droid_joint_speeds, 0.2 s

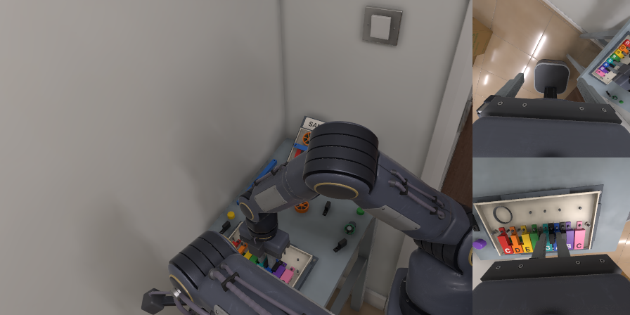R joints -34 52 -60 111 39 39 75, 426 -263 33, 0 0 -100, -89 46 0, 19. L joints -30 29 3 86 -19 77 38, 444 39 264, 0 0 -100, 0 -100 0, 110. Torso joints 501. Base. Camera 324 285 901, 18 -71 -68, -98 -13 -12

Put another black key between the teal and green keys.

[0.00, 0.00, 0.00, 0.00, 0.00, 0.00, 0.00, 0.78, 0.00, 0.00, 0.00, 0.00, 0.00, 0.00, 0.00, 0.00, 0.000, 0.000, 0.000, 0.00]
